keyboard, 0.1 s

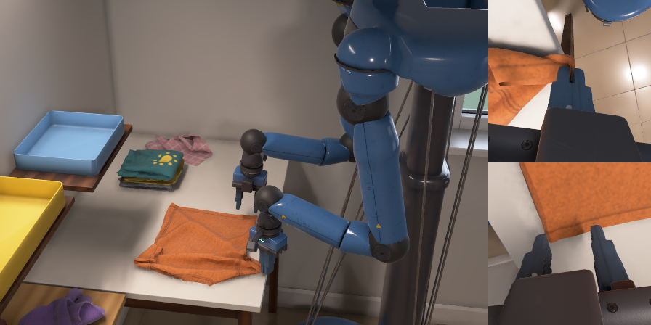R 15 1179 1722, -7 100 1, -97 -7 23, 44. L 67 1207 1462, 0 100 0, 76 0 -65, 3. Base. Camera 1232, 0 51 86, 100 0 0

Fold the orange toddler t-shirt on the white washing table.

R> d5 f6 w1 q1 l1 L> z3
